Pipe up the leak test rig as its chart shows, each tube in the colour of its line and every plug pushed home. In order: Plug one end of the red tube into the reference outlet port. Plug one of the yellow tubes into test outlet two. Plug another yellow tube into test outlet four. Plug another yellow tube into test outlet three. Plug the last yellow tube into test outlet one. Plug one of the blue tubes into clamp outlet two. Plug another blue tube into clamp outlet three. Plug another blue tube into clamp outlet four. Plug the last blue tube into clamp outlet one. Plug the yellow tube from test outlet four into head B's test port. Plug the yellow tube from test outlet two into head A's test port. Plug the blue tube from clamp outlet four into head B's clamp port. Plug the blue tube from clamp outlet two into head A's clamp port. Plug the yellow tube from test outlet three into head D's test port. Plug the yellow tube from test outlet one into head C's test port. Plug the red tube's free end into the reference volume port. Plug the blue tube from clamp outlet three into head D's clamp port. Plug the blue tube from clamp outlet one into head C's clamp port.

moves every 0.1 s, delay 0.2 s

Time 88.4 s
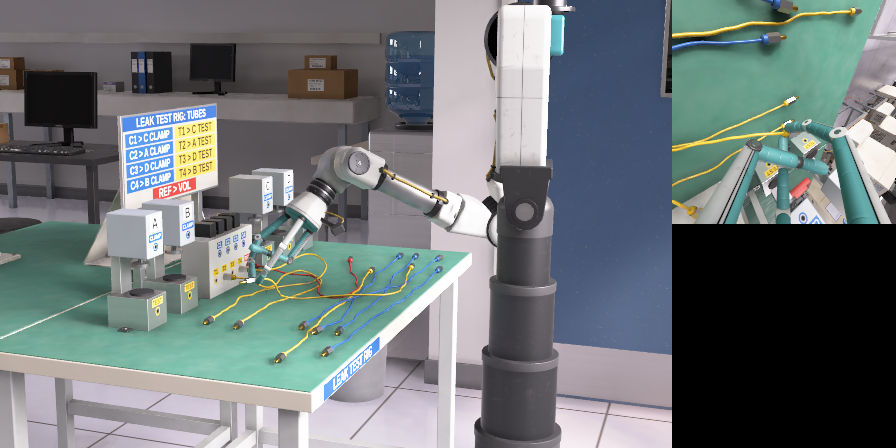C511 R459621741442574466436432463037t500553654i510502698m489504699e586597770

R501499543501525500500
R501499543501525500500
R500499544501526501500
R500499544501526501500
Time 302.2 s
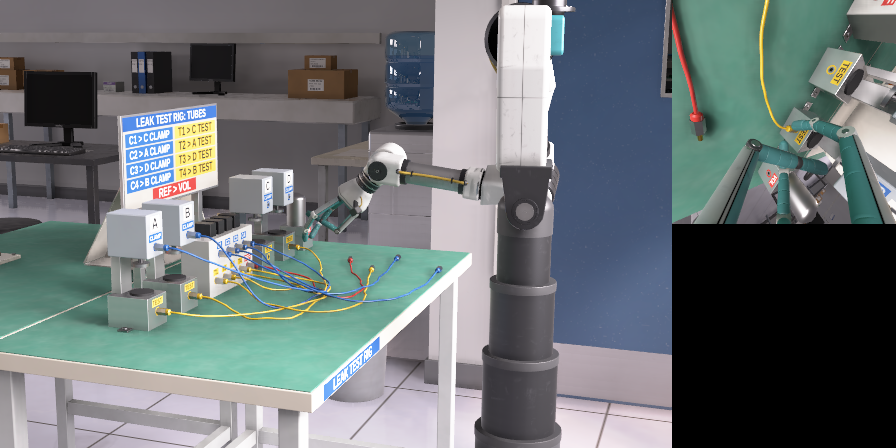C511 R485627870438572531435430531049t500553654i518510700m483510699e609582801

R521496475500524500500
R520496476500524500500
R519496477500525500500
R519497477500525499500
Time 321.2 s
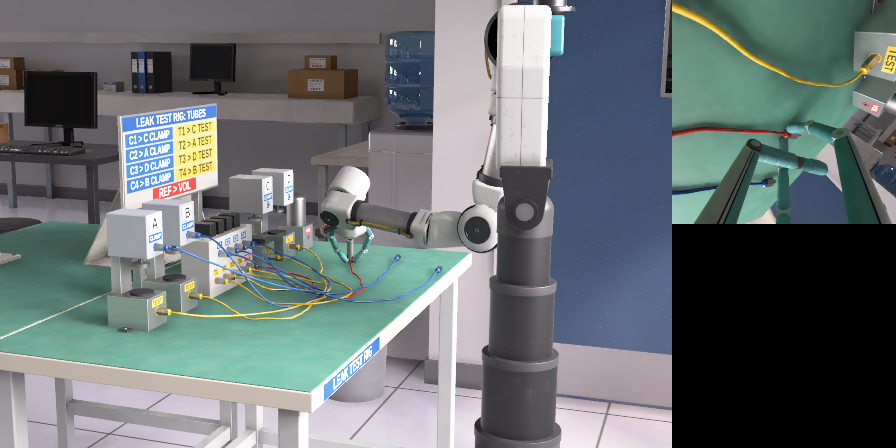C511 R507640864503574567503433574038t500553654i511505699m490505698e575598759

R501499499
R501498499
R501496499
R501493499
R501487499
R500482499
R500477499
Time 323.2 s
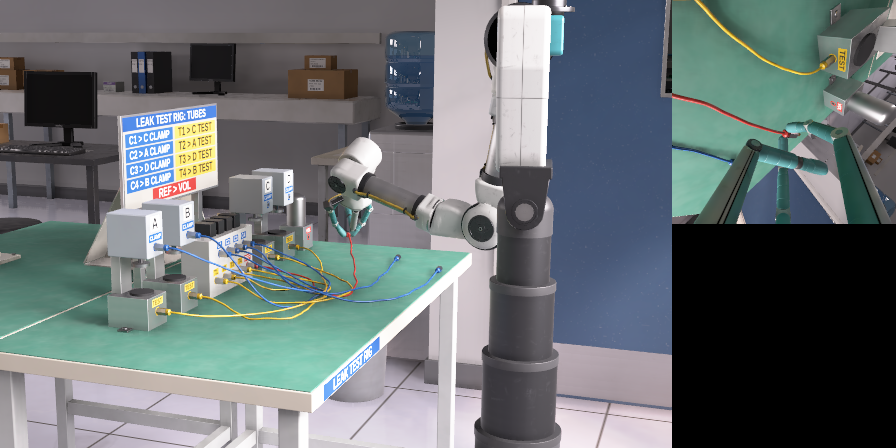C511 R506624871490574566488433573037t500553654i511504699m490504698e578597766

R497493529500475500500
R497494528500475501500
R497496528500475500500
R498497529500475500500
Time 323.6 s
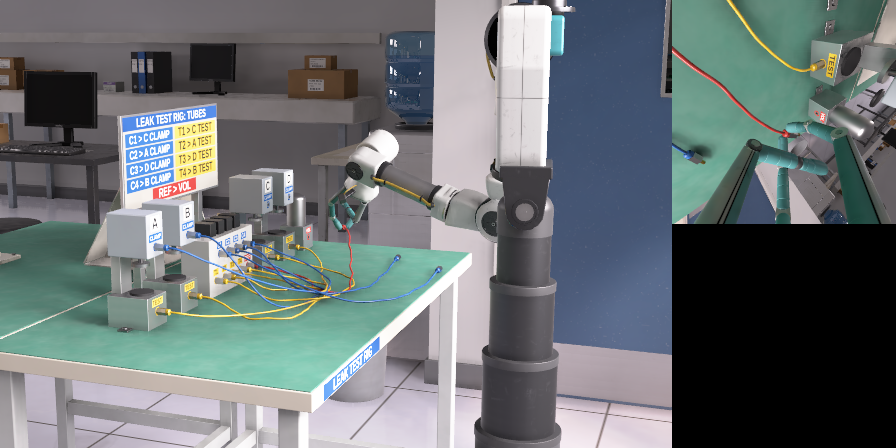C511 R503621881472575560467433567037t500553654i511504699m490504698e587595778

R497499529499475500500
R497500530499475500500
R497502530499475500500
R497505530500475500500
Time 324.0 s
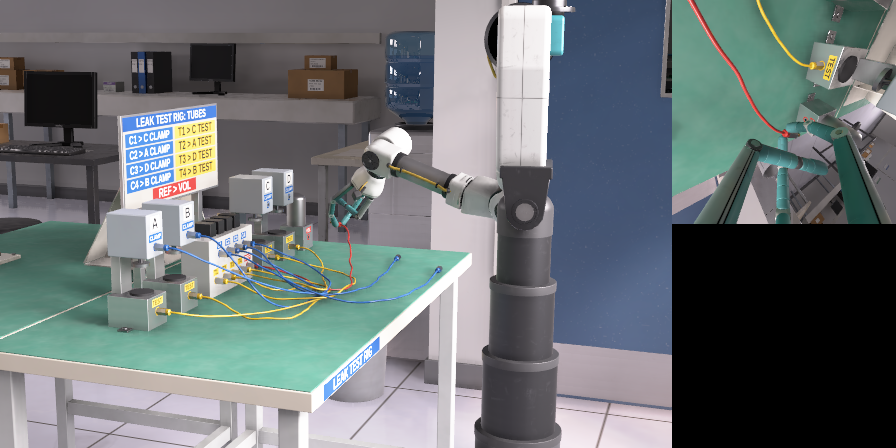C511 R501621890457575550449434556037t500553654i511504699m490504698e597590791

R496510530500475500500
R493518527500476501500
R491523523500478501500
R487523517500485501500
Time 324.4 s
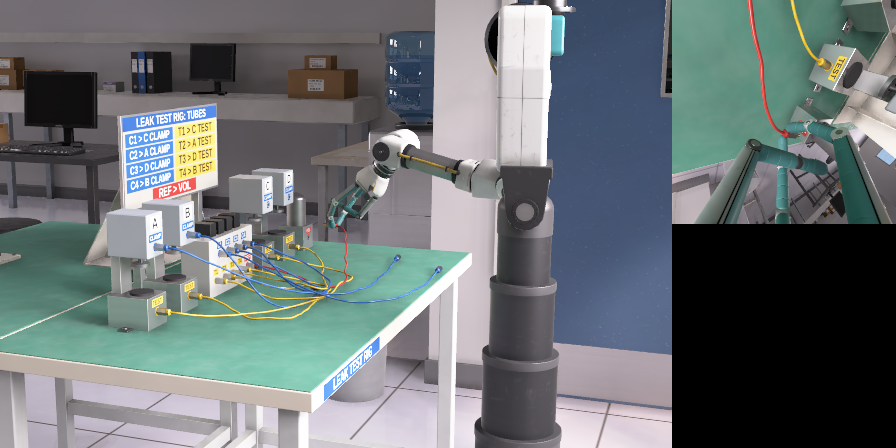C511 R499624899445576535435435539037t500553654i511504699m490504698e602581806

R486518512500492500500
R489512505
R494504502
hold
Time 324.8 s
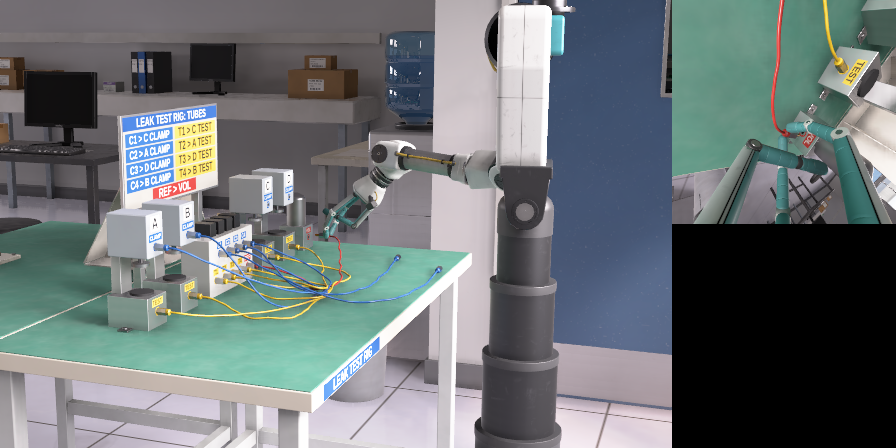C511 R494632904439575525430434529037t500553654i511504699m490503698e599574815

hold
hold
R499499497
R497499497
R496499497
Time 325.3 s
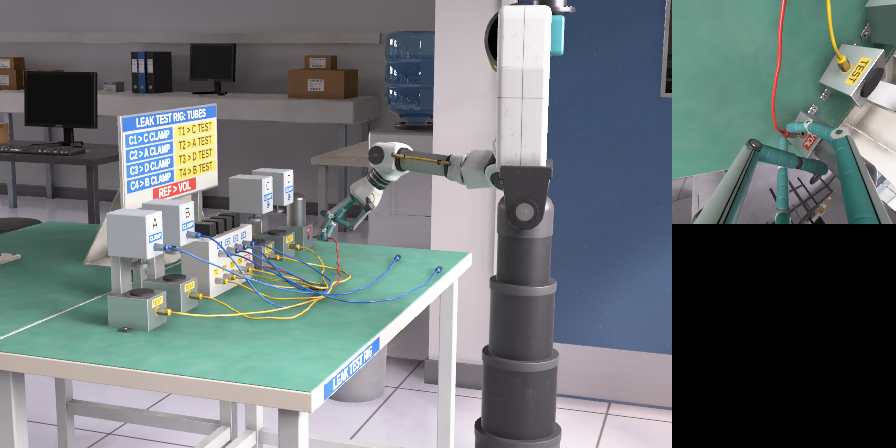C511 R493633905440576525430434528037t500553654i511504699m490503698e597574816

R497499498
R498499499
R498498500
R497498500
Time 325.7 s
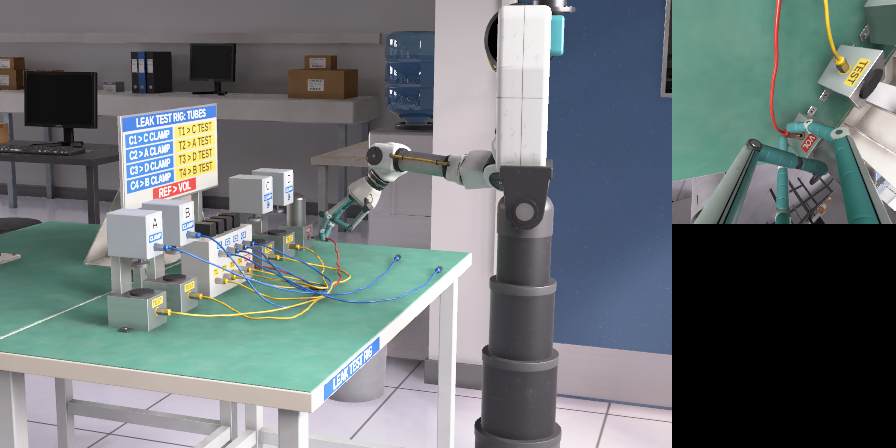C511 R492633904440576525430435528037t500553654i511504699m490503698e596574816

R496498500
R496498500
R496497501
R497497501
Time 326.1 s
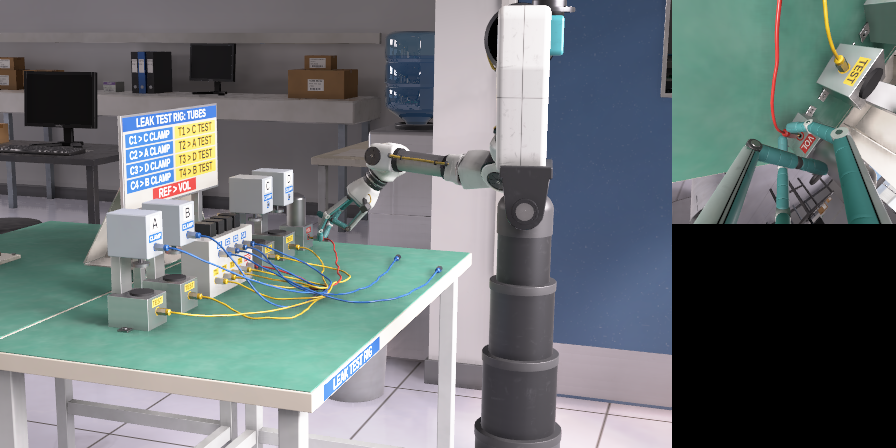C511 R490633905440576525430435528037t500553654i511504699m490503698e595574816

R497497500
R497497500
R497497500
R497497500
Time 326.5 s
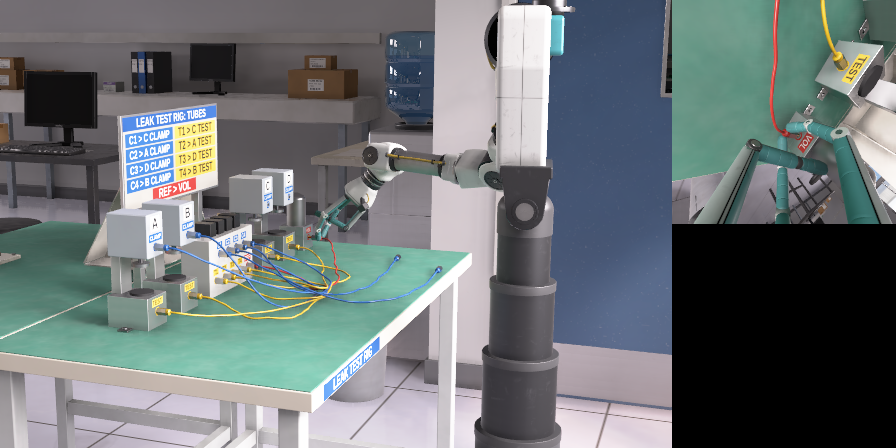C511 R489633906440576525430435528037t500553654i511504699m490503698e594573817

hold
hold
hold
Ri483498496m515499497
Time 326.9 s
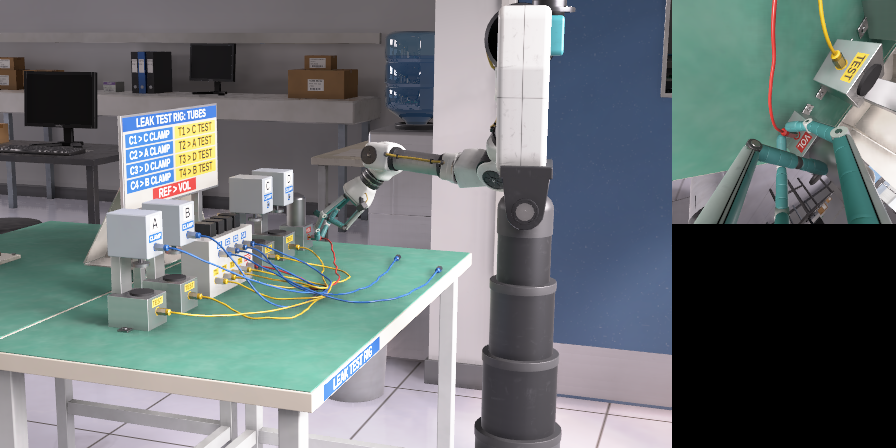C511 R488633906440576525430435528037t500553654i511502698m491501697e593573817

Ri481501495m517502497
Ri478503494m519505497
Ri477502492m521504495
Ri477502492m523502493
Ri477502492m523502492
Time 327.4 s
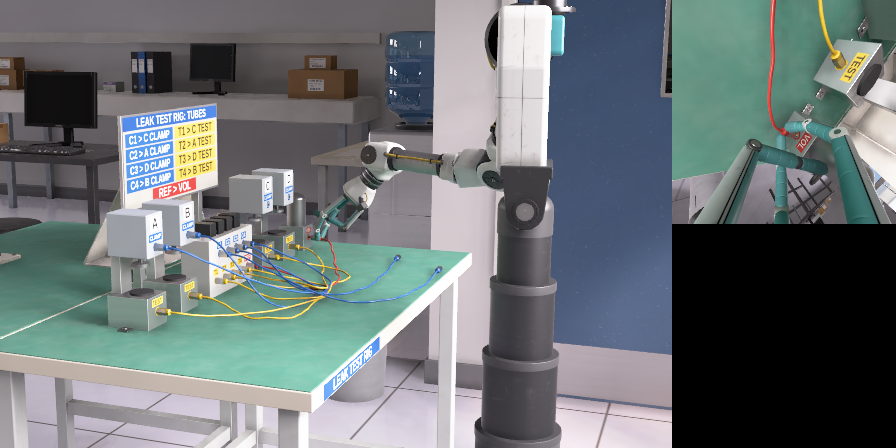C511 R488633906440576525430435528035t500553654i510502699m491500699e593573817

hold
hold
hold
R499497501
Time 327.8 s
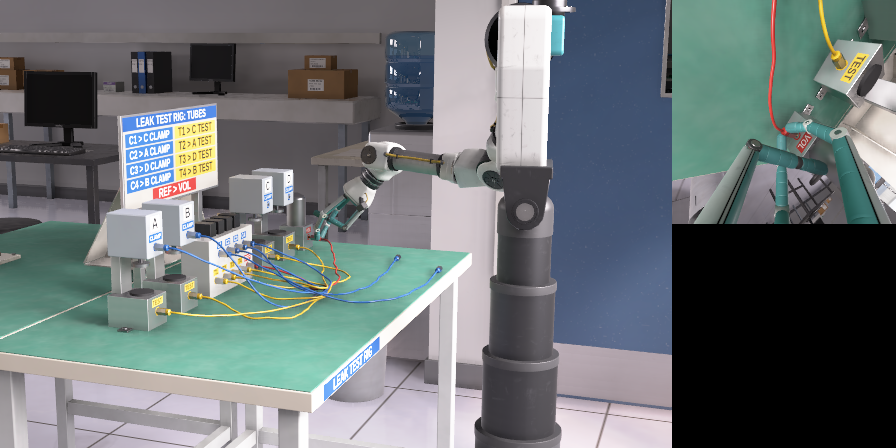C511 R489633906440576525430435528035t500553654i510503699m492501699e593573817

R499497502
R497496503
R494496503
R492496504
R491496504
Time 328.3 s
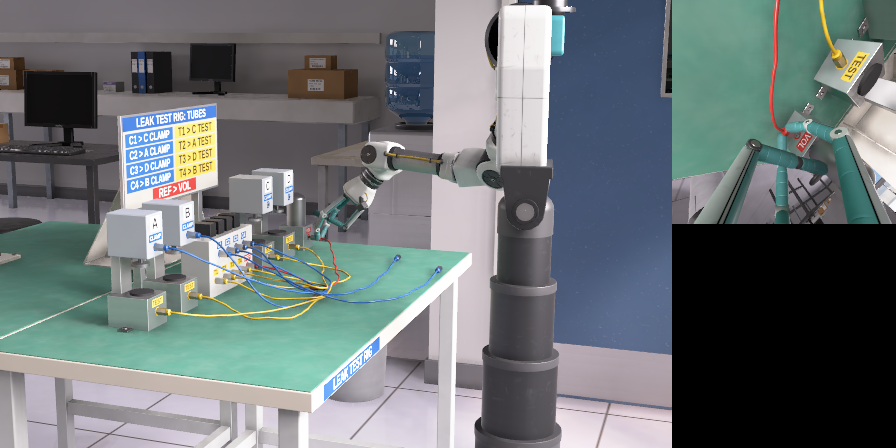C511 R488633906440576525430435528035t500553654i511503699m492501699e592573817

R490495504i487498497m509500497
R489496504i482500495m515501495
R489496503i479504495m521504493
R491496503i479504495m523502492
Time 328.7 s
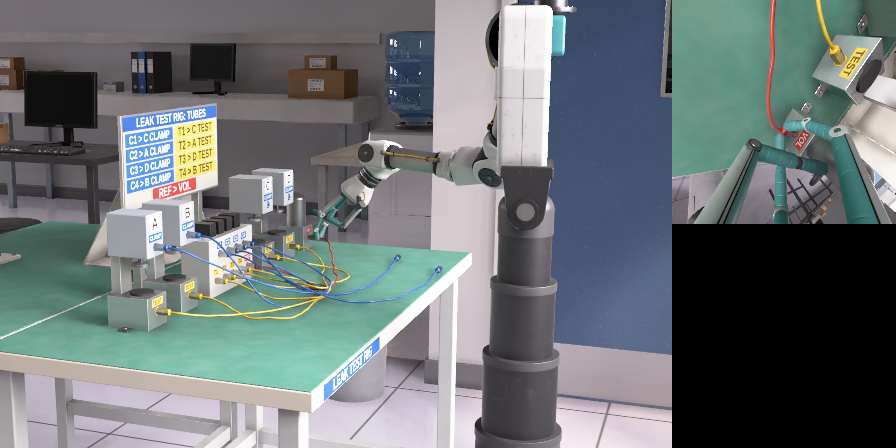C511 R487632907440576525429435528036t500553654i511497698m492497698e590572818

R492496502i479504495
R492497502i479504495
hold
hold
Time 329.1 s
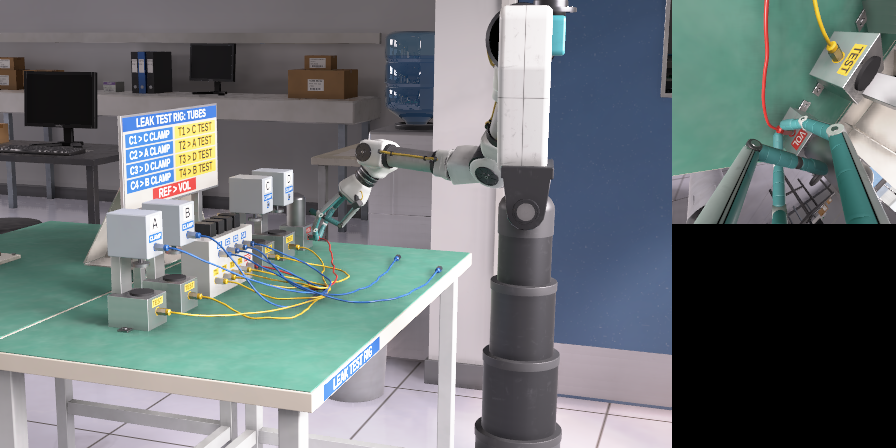C511 R486632908440576525429435528038t500553654i511493696m492494696e588571819

hold
R494497501
R493496501
R491495502
R490495502
R490495502
hold
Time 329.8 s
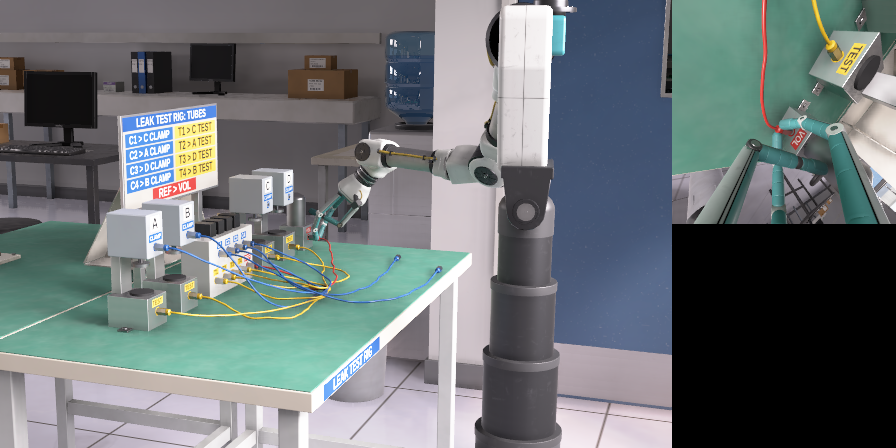C511 R485632908440576525429436529039t500553654i511492696m492493696e588571819

hold
hold
R497497499
R501498498
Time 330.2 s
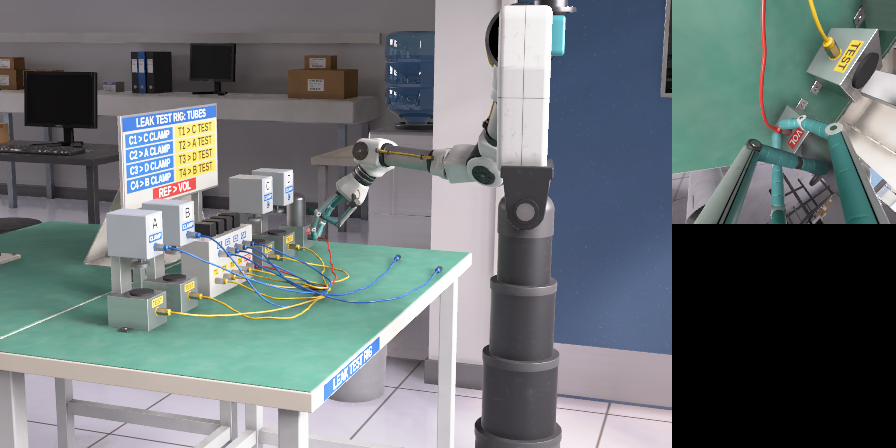C511 R484632908441576525429436529039t500553654i511491696m492492696e587571819

R503499497
R505499497
R503499497
hold
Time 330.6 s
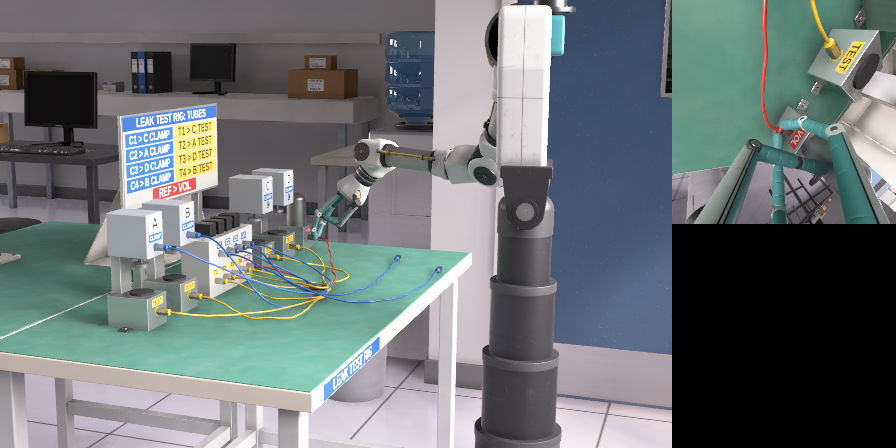C511 R485632908440576525429435528037t500553654i511494697m492495697e588571819

hold
hold
Ri510505500m491505500
Ri507504498m493504498
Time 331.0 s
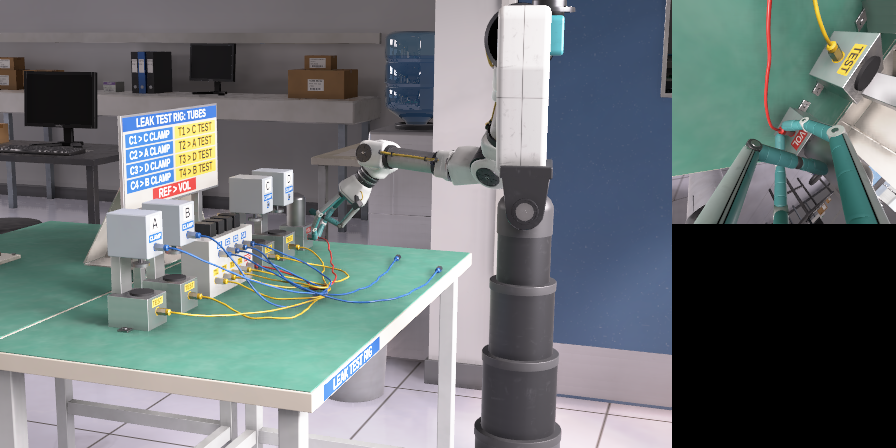C511 R486632908440576525430435528036t500553654i510497698m492498698e589571819

Ri507504498m493504498
Ri507506500m490507500
Ri502507503m495507503
Ri500506503m498506503
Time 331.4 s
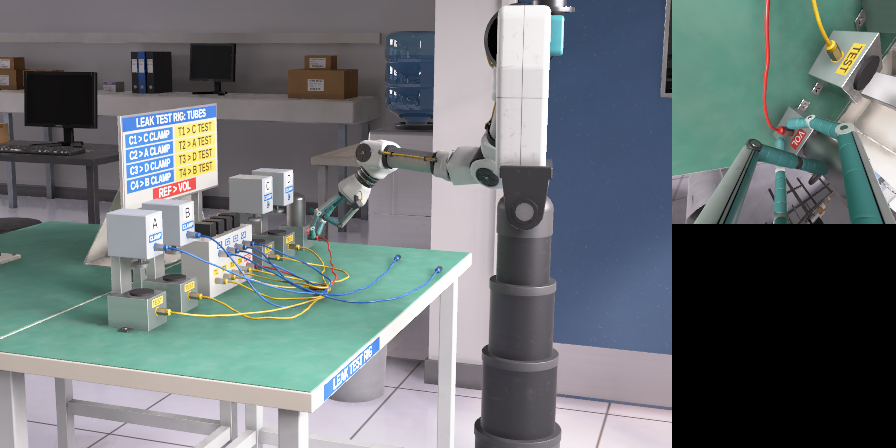C511 R485632908440576525430435528044t500553654i517501696m485502696e589571819

Ri497504502m502503502
hold
hold
hold
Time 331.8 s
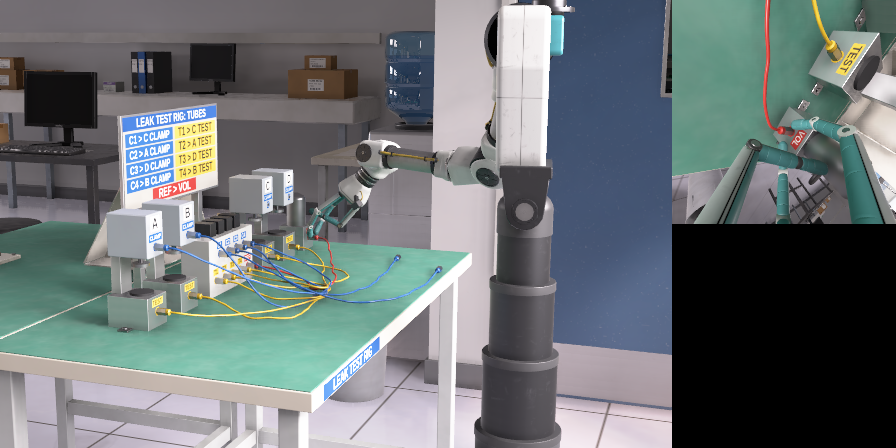C511 R485632908440576525430435528050t500553654i518509699m482510699e589572819

hold
R511489494
R521481489500501500500
R530478481500506500500
R535480475500513501500
R534486471500519501500
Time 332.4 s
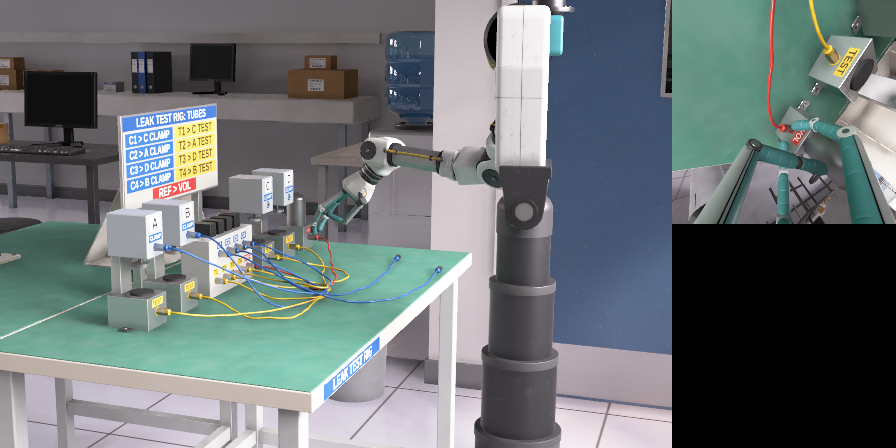C511 R489629906440576526430435529049t500553654i517509699m482510699e593572818

R532490471500523501500
R529493473500525500500
R527495475500526500500
R524496475501526500500
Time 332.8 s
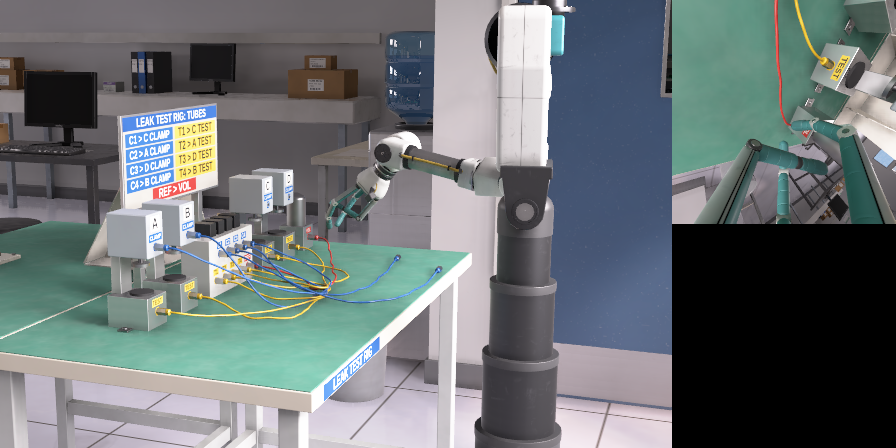C511 R500625898446575537438434543049t500553654i517509699m482510699e604579808

R523498476501526500500
R522498476501526500500
R522498477501526501500
R521498478501526501500
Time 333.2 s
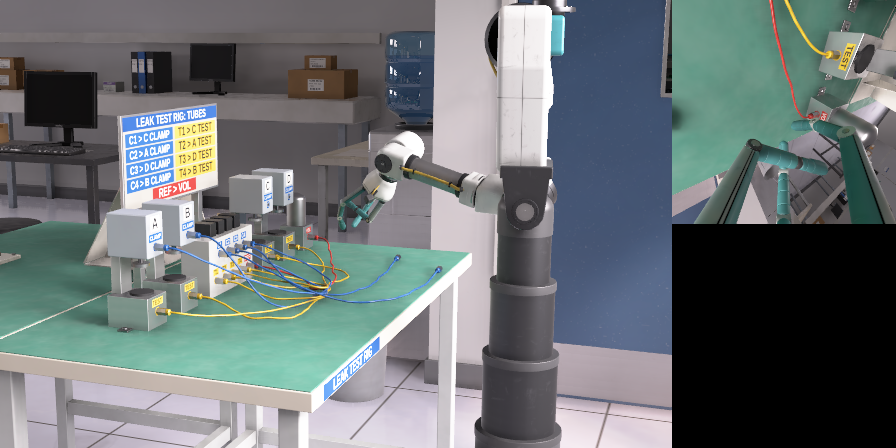C511 R509624891459575552453434559049t500553654i517509699m482510699e604588793

R521498478500526500500
R521498478500526500500
R521498478500526500500
R522499477501526500500
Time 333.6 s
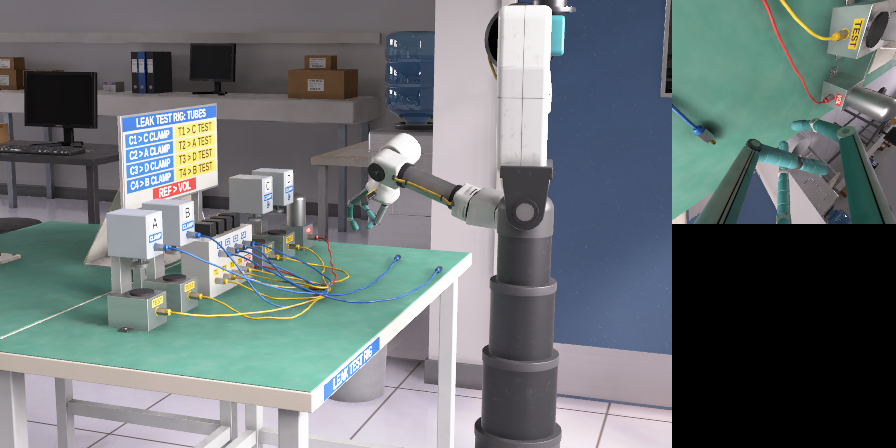C511 R517624885475575561473434570049t500553654i517509699m482510699e598594779

R522499477501525500500
R523499476501525499500
R524500476500526499500
R524505476500526499500
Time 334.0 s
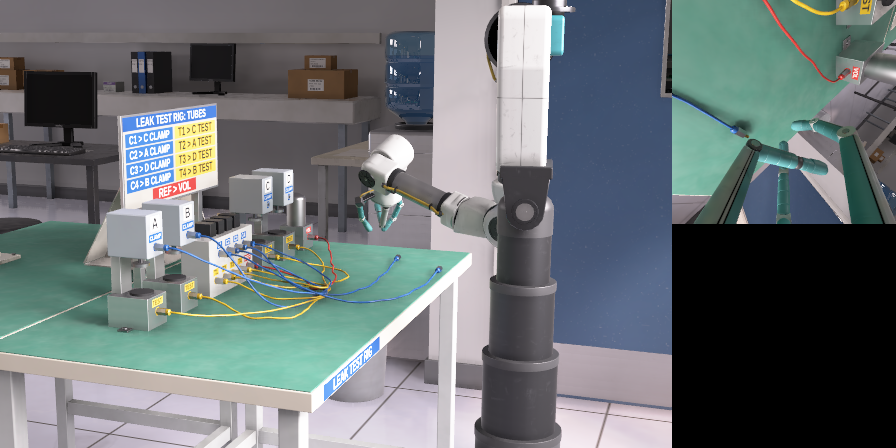C511 R525624878493575566494433574049t500553654i517509699m482510699e590598768

R523512477500524500500
R517519483501518500500
R511522490501511500500
R505517496
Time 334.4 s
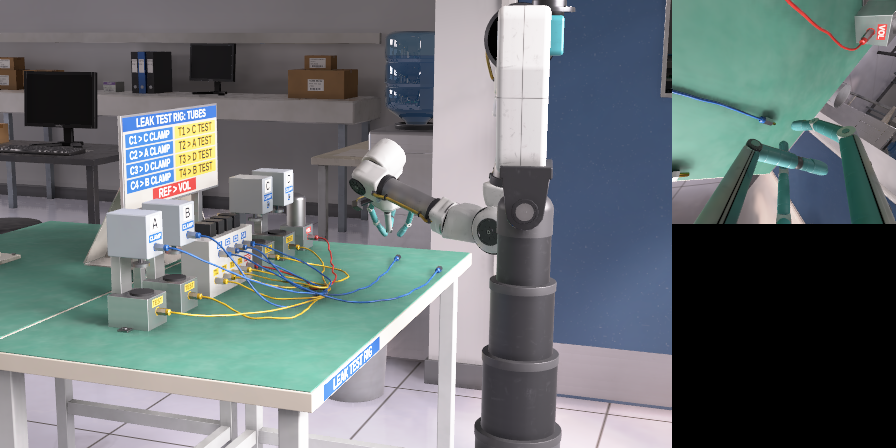C511 R534626871512575565515433573049t500553654i517509699m482510699e583599759

hold
R501502499500501500500
hold
hold
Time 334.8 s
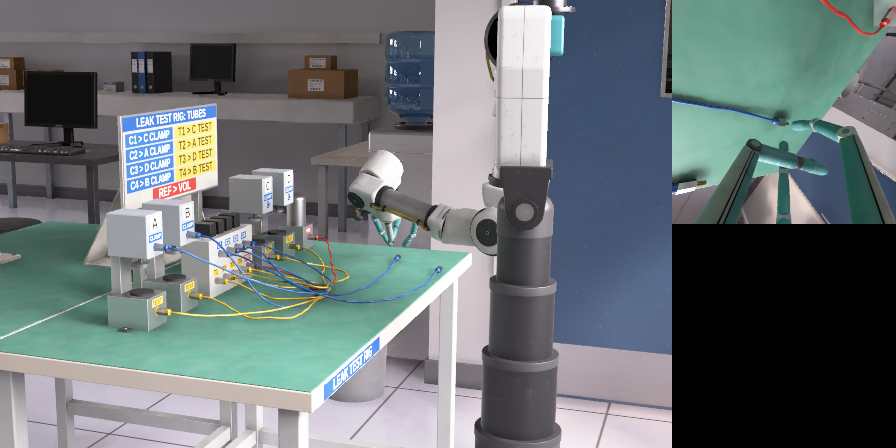C511 R536632869517574565519433572049t500553654i517509699m482510699e582599756

R500510499
R499520499500501499500
R499524498
R499520498
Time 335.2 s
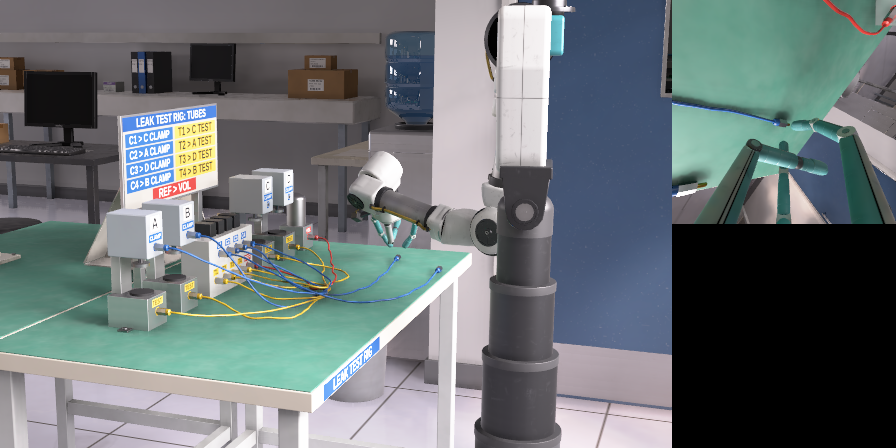C511 R536633869517574565520433572049t500553654i517509699m482510699e582599756

R500512499
R501506499
hold
hold
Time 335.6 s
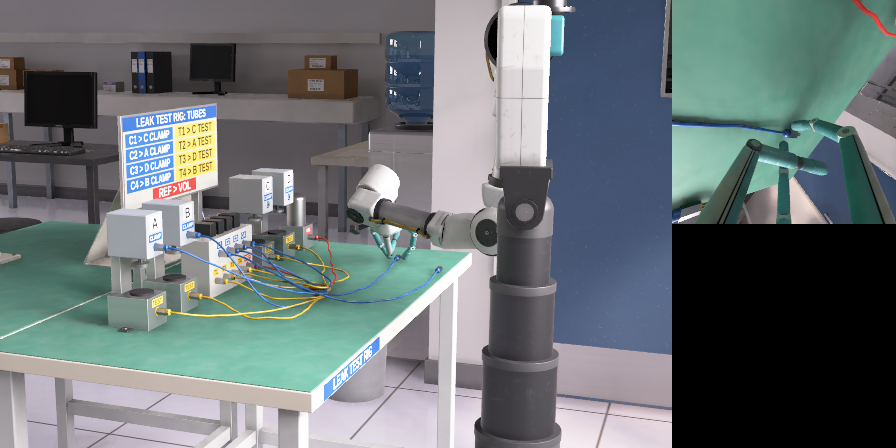C511 R536640869518574565520433571049t500553654i517509699m482510699e582599755

hold
Ri495498501m505498501
Ri491496499m508496499
Ri491495498m509495498
Ri489493496m509495498
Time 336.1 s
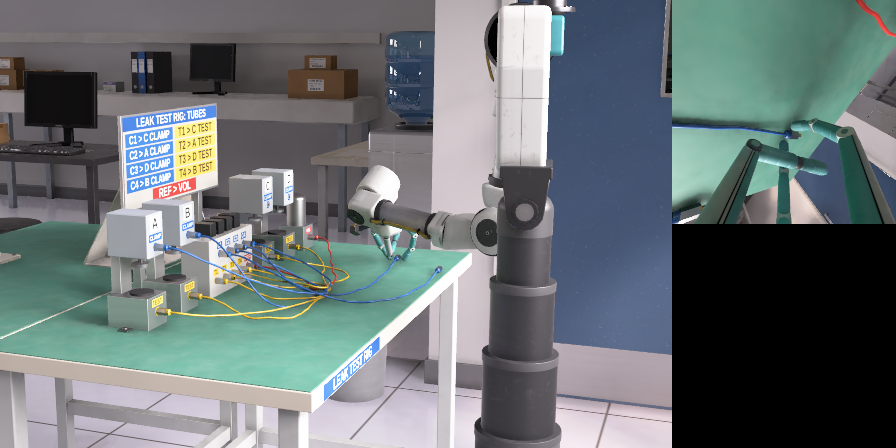C511 R536640869518574565520433571046t500553654i515509700m484509700e582599755

Ri489493496m510495497
Ri489493496m510496497
hold
hold
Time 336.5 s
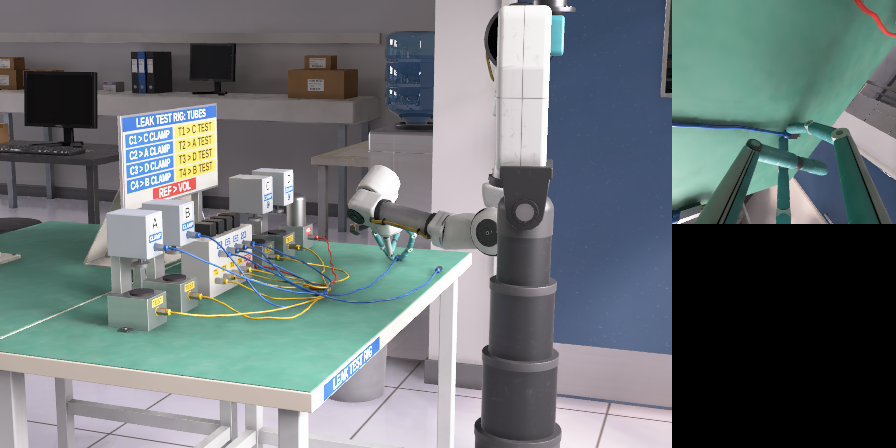C511 R536640869518574565520433571038t500553654i510505699m489505699e582599755

R501500498499500500500i490495496
hold
hold
hold
R500499499
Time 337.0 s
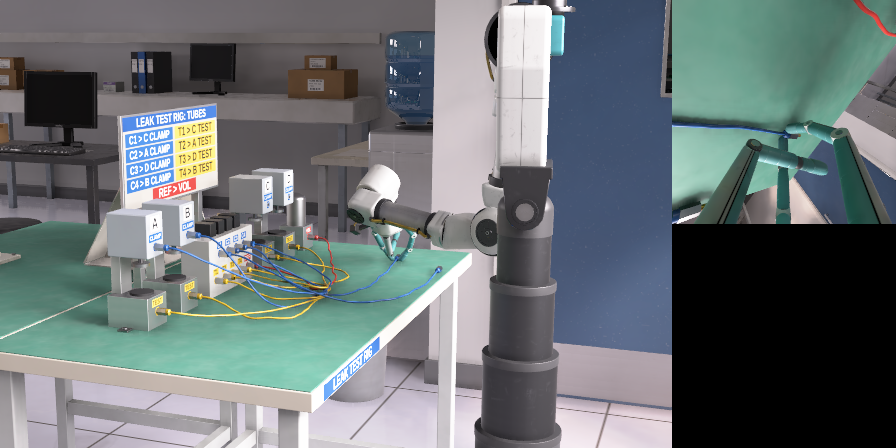C511 R536640869518574564520433572037t500553654i510504698m489505699e582599755

R500498499
R500496499e501500505
R501493499
R501488499
R501483499
R500477499
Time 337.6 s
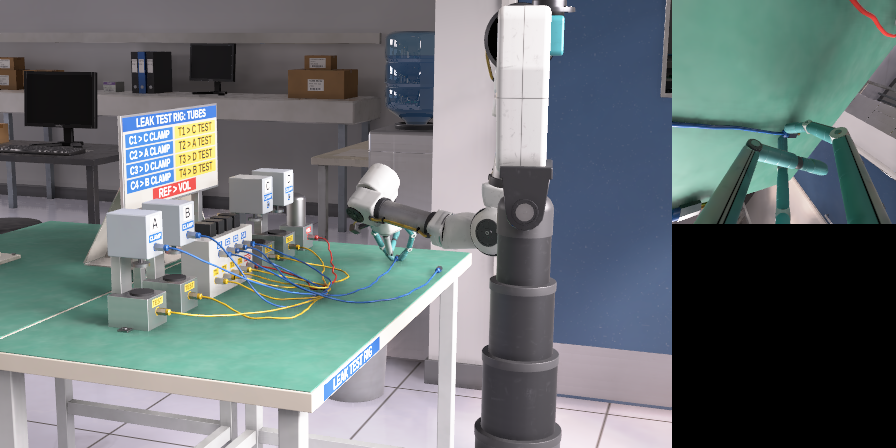C511 R536639869518575564520433572036t500553654i509501698m489503699e582599756

R501475499
R501480499
hold
hold
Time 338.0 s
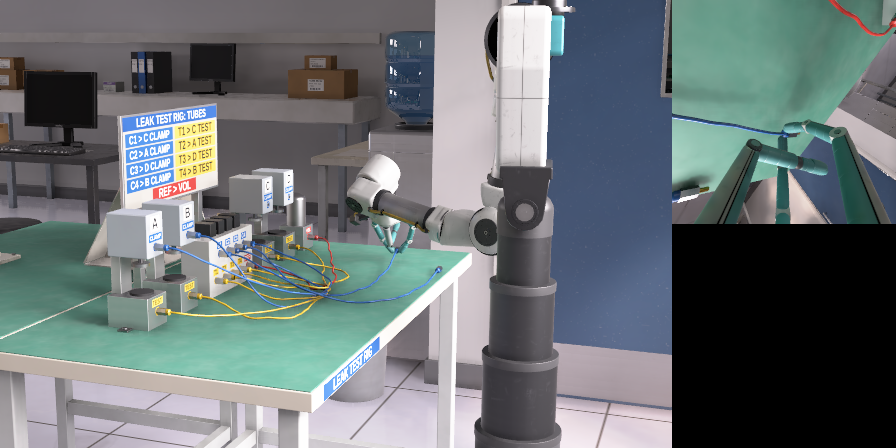C511 R536633869518575564520433572036t500553654i509501698m489503698e581599757

hold
hold
R494487499500495500500
R488476500500489500500
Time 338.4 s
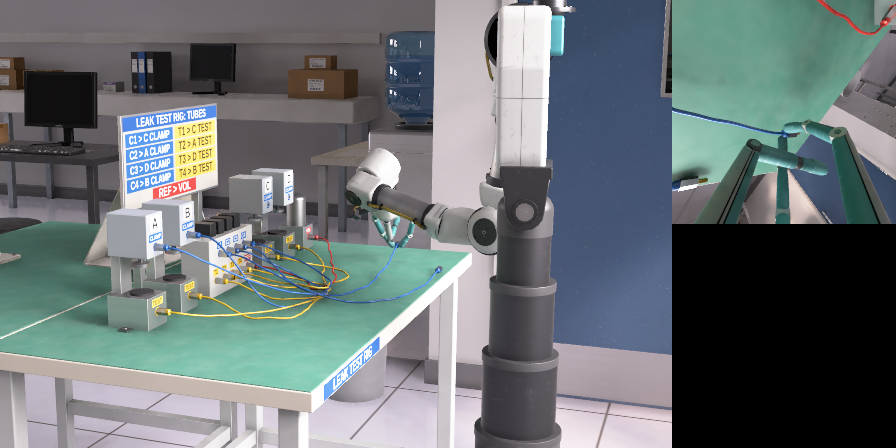C511 R536631869518575564520433572036t500553654i509501698m489503698e581599757

R481468500500482500500
R478468500500478500500e514499514
R476472500500476500500e518499517
R476475501500475500500
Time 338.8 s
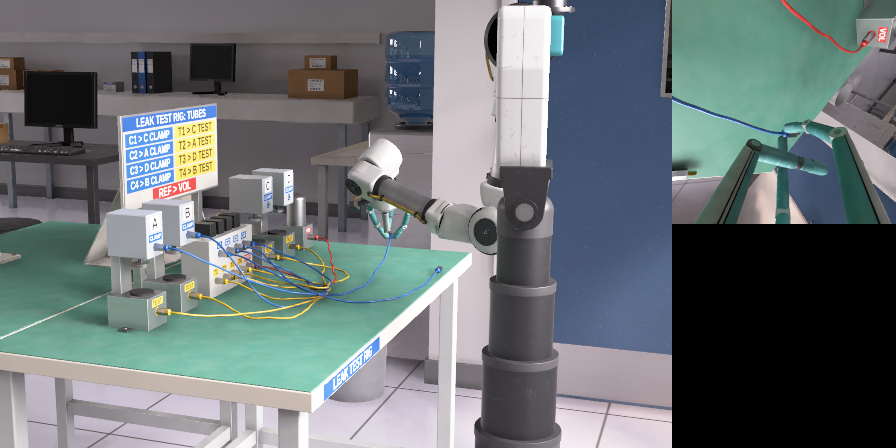C511 R531624870510575566510434574036t500553654i509501698m490503698e581599758

R476478502500474500500
R475480501500474501500
R476482502500474501500
R476483502500475501500
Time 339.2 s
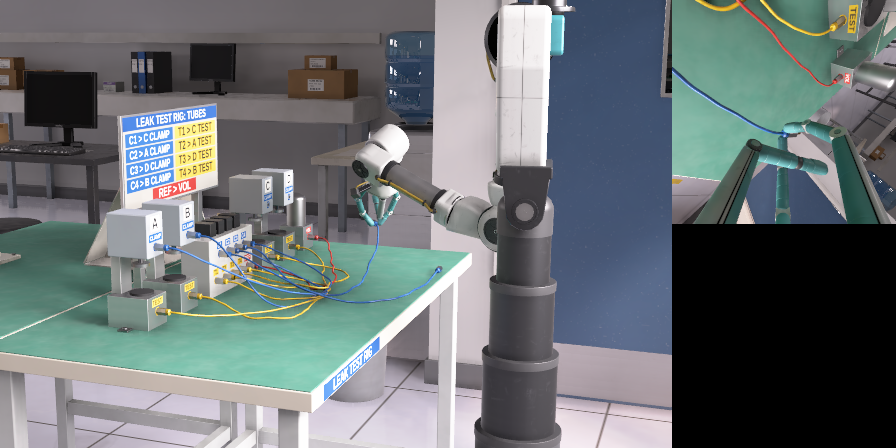C511 R522616871491575566489433574036t500553654i509501698m489503699e587598764

R476483502500475500500
R476483502500474500500
R476483502500474500500
R475483503500474501500
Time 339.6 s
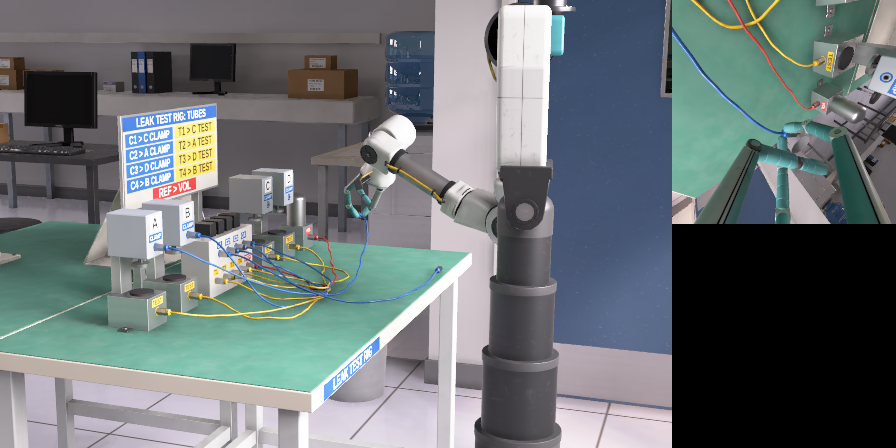C511 R512611871473575561468434568036t500553654i509501698m489503699e592597771

R474483503500474501500
R473482503500474501500
R472482504499474500500
R470482504499475500500
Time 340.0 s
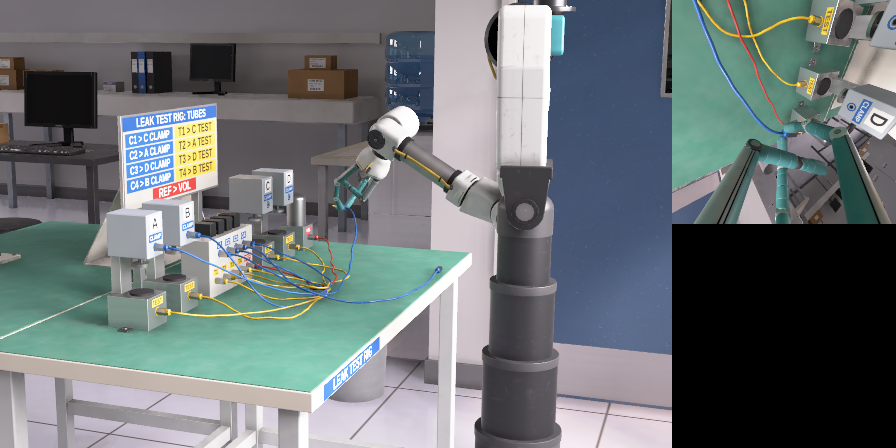C511 R502606872456575550450433556036t500553654i509501698m489503699e596594781

R466484506500475500500
R462487507500477500500
R465493507500483500500
R471500506
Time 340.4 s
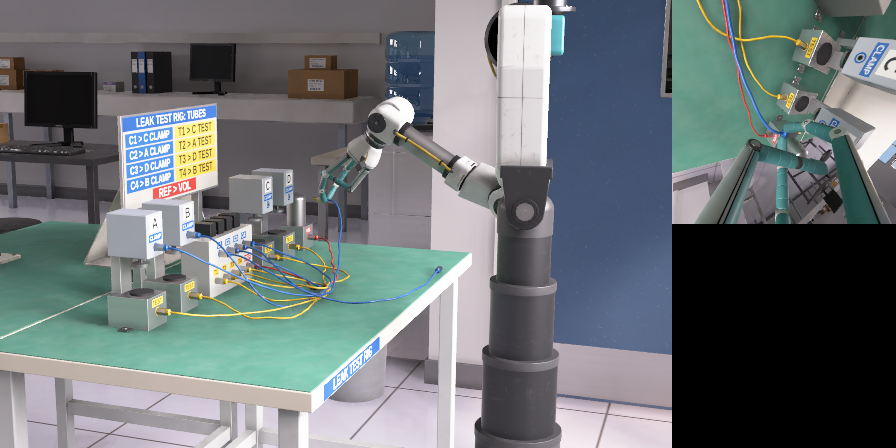C511 R491601873444575536436434539036t500553654i509501698m489503699e597588794

R482502503
R491501501
hold
R500498499500500501500
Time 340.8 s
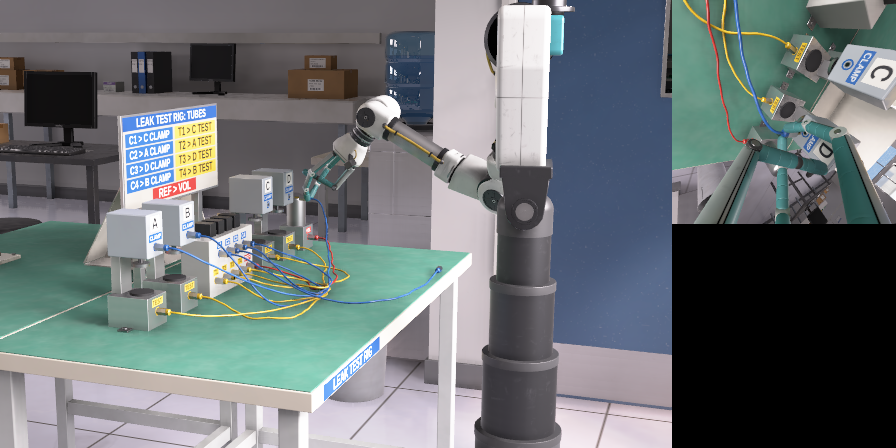C511 R482602875441575529432434532036t500553654i509501698m489503699e592584802

hold
hold
R497498499
R494498500
R493498501
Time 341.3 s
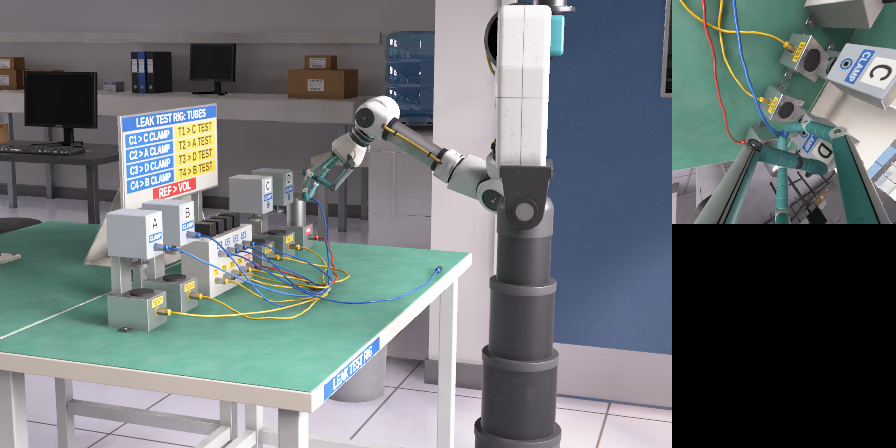C511 R481601875440575529432434532036t500553654i509501698m489503699e591584803

R494498501
R495498501
R496498500
R496497500
